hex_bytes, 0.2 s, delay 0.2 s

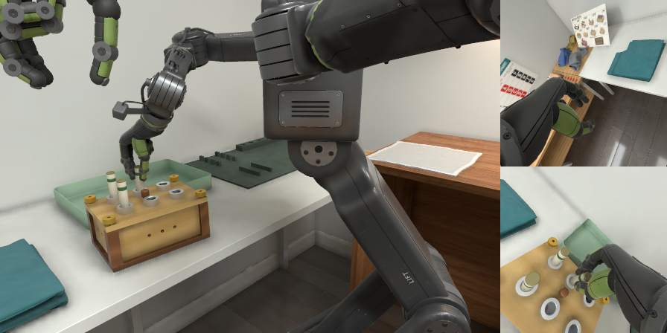R -268 273 800, -2 100 1, -81 -2 59, 10, tips 15 33 125, 24 57 125, 7 59 125, -10 43 56, -22 42 51. L -160 15 332, -1 100 0, 99 1 12, 34, tips 15 -22 125, 24 -71 125, 6 -71 125, -10 -40 66, -21 -39 59. Base. Camera 1192, -1 31 95, 100 3 0

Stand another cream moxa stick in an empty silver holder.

8058007F0800800800DE780079781A80C83580D80A85A81A800800800800800800800800800800800800A65800800800800800800800800800800800800800800800800800800
